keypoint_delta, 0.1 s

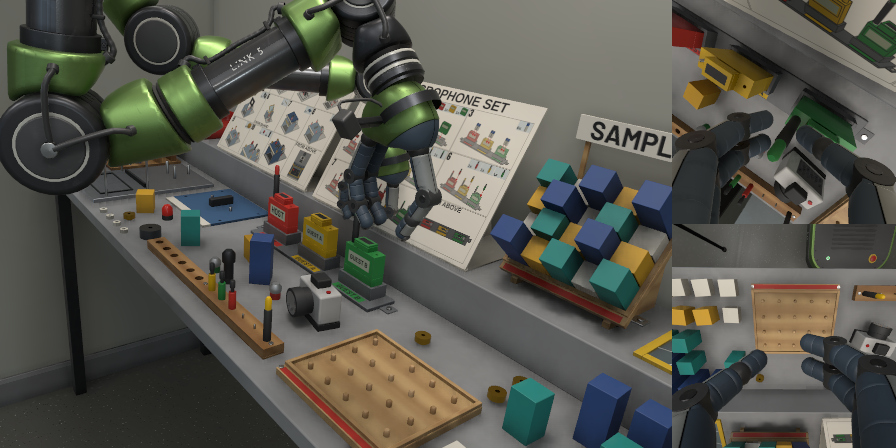R 77 230 624, 0 100 0, -68 0 73, 29, tips 0 -23 145, 12 22 146, -12 22 146. L 72 362 994, -28 95 16, 82 32 -47, 20, tips 0 19 145, 12 -18 146, -12 -18 146. Base. Camera 501, 3 36 93, 100 -8 0

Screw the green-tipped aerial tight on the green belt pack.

R500500500497500503503500496t500500500i500501500m500499500 L500500500496498502503501497t500501500i500500500m500499500
